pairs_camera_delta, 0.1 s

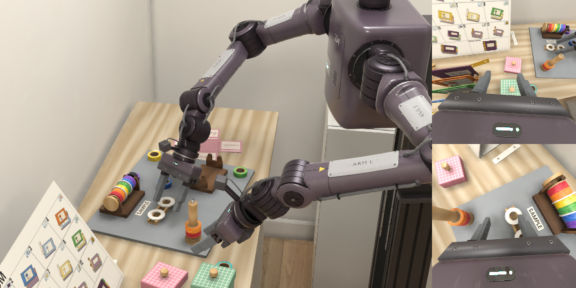R -130 155 1919, -36 93 6, -76 -33 56, 61. L -27 206 1556, -66 47 59, 38 -46 80, 58. Base. Camera 1171, 1 -86 -50

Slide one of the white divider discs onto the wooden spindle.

R: position x=-25 y=+5 z=+8 rotation rx=+0.0 ry=-1.1 rz=-0.7 | L: position x=+0 y=+0 z=+0 | base forward=+0 left=+0 turn_left=+0.0
